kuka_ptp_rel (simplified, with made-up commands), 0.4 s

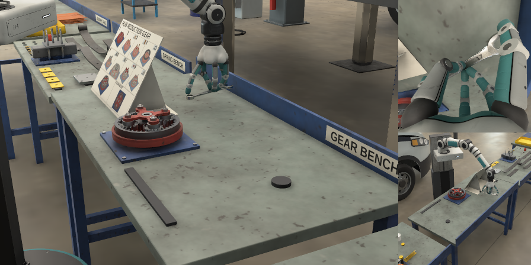R joints -32 73 58 0 49 69, 637 366 71, 0 0 -100, 80 -59 0, 7, tips 0 -11 145, 90 -29 145, 6 11 146, -6 10 146, -89 -29 145. Torso joints 864. Base. Camera 903 -1338 584, -17 91 -37, 98 18 -2

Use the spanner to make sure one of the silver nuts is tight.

PTP_REL {A1 1.67, A2 -3.20, A3 4.86, A4 0.05, A5 -1.79, A6 -11.69}
GRIP(0.0)
